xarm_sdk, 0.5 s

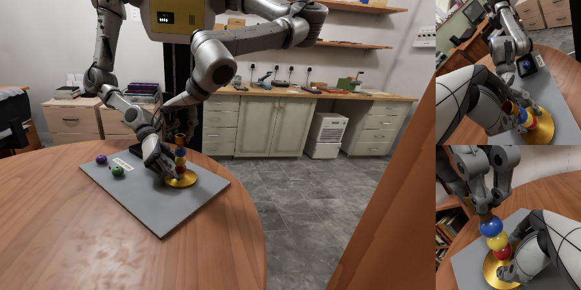R 539 46 43, 8 74 -66, 99 -14 -3, 27, tips 14 20 134, 17 80 136, 7 47 79, -11 44 70. L 538 54 159, 1 1 -100, 43 90 1, 22, tips 15 -31 134, 26 -68 135, 7 -70 134, -11 -47 60. Base. Camera 1071 119 392, -90 8 -43, 6 100 6
right.set_servo_cartesian([539.1, 46.2, 43.2, -177.6, -48.3, 80.4])
right.set_gripper_position(222)
right.move_thumb(13.6, 20.4, 134.2)
right.move_index(16.7, 80.3, 135.6)
right.move_middle(6.8, 47.2, 78.9)
right.move_ring(-10.7, 43.8, 69.8)
left.set_servo_cartesian([538.4, 54.5, 159.4, 179.4, 0.4, 154.6])
left.set_gripper_position(179)
left.move_thumb(15.4, -31.3, 133.5)
left.move_index(26.1, -68.2, 134.8)
left.move_middle(6.6, -70.4, 134.5)
left.move_ring(-11.1, -46.9, 60.2)
base.move(0.0, 0.0, 0.0)

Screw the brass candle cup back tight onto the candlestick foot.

right.set_servo_cartesian([539.0, 46.6, 36.9, -177.3, -48.0, 80.2])
right.set_gripper_position(212)
right.move_thumb(13.6, 22.0, 134.2)
right.move_index(15.9, 79.4, 135.6)
right.move_middle(6.8, 47.2, 78.6)
right.move_ring(-10.7, 43.2, 69.2)
left.set_servo_cartesian([537.9, 51.9, 160.4, 180.0, -0.2, 94.2])
left.set_gripper_position(61)
left.move_thumb(16.4, -46.1, 128.6)
left.move_index(25.1, -63.2, 133.6)
left.move_middle(5.9, -65.2, 132.4)
left.move_ring(-11.1, -47.0, 60.2)
base.move(0.0, 0.1, 0.0)
